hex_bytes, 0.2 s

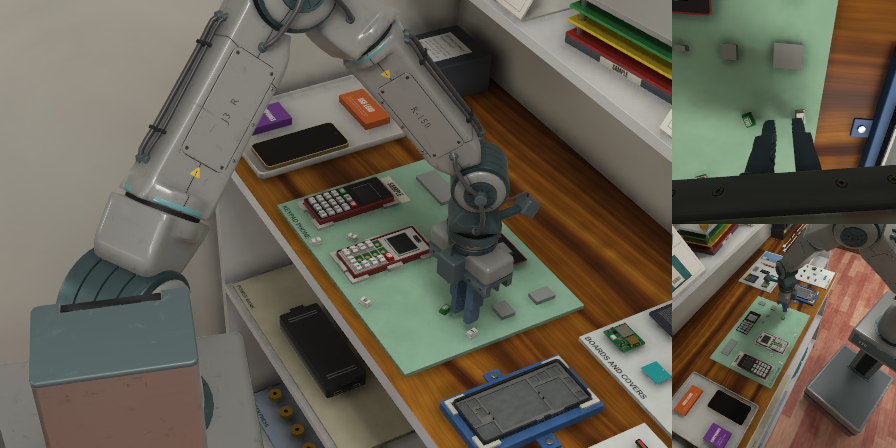R 175 1050 1093, 0 100 0, 59 0 -81, 15. Base. Camera 1094, 0 64 77, 100 0 0

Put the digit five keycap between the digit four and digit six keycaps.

8038A883D7EE7EF7EFDC8800800800
